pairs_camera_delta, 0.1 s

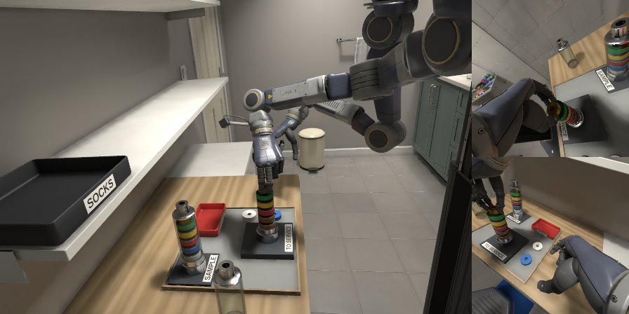R 165 3 1087, 12 99 -3, -99 12 -2, 44, tips 15 7 125, 16 87 126, 6 44 74, -10 40 66, -21 39 60. L 78 80 870, 10 91 39, -9 -39 92, 23, tips 14 -27 124, 24 -65 125, 6 -66 125, -10 -43 56, -22 -41 51. Base. Camera 632, -10 -91 -40

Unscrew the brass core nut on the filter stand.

R: position x=+0 y=+0 z=-1 thumb thumb_x=+0 thumb_y=+0 thumb_z=+0 index index_x=+0 index_y=+0 index_z=+0 middle middle_x=+1 middle_y=+0 middle_z=+0 ring ring_x=+0 ring_y=+0 ring_z=+0 little little_x=+0 little_y=+0 little_z=-1 | L: position x=+0 y=+1 z=-1 rotation rx=-2.4 ry=-25.1 rz=-11.0 grip=-15 thumb thumb_x=+3 thumb_y=-25 thumb_z=-9 index index_x=-2 index_y=+12 index_z=-4 middle middle_x=+0 middle_y=+11 middle_z=-5 ring ring_x=+0 ring_y=+0 ring_z=+0 little little_x=+1 little_y=+1 little_z=+1 | base forward=+0 left=+0 turn_left=+0.0
